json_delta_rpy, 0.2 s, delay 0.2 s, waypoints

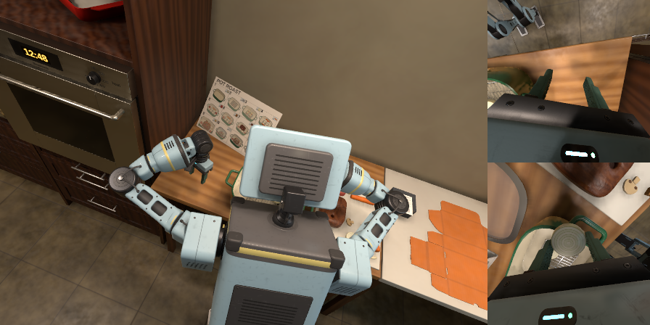R 412 -173 1005, 1 -1 -100, -85 -53 0, 62. L 380 329 1031, -6 4 -100, 56 83 0, 60. Base. Camera -362 202 2081, 63 -5 -77, 11 -98 15

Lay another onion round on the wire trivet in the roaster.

{"right": {"position": {"x": -10.2, "y": 113.7, "z": -7.9}, "rotation": {"roll": -0.1, "pitch": 0.5, "yaw": 1.3}, "grip": 0.55}, "left": {"position": {"x": 0.0, "y": 0.1, "z": -0.2}, "rotation": {"roll": -0.3, "pitch": 0.0, "yaw": -0.2}}}
